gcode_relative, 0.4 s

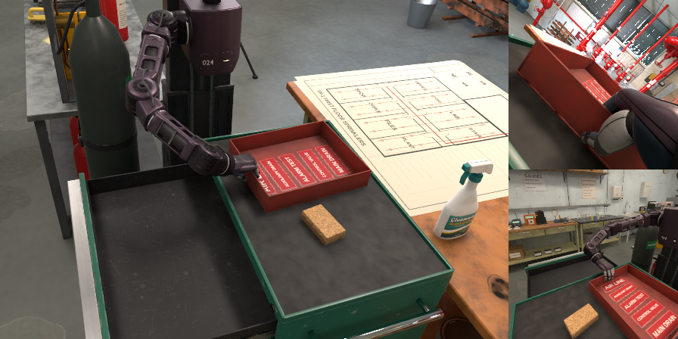R 535 -29 979, -8 34 -94, -23 91 35, 0, tips 14 32 104, 17 43 104, 4 41 104, -10 40 102, -24 41 92. Camera 1517 -443 1876, -71 31 -63, 34 94 8

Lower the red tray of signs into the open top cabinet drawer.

G91 G1 X-0.1 Y-0.2 Z40.5 A-0.1 B0.1 C-0.2 S0.0
M100 (index) 0.1 -0.6 0.9
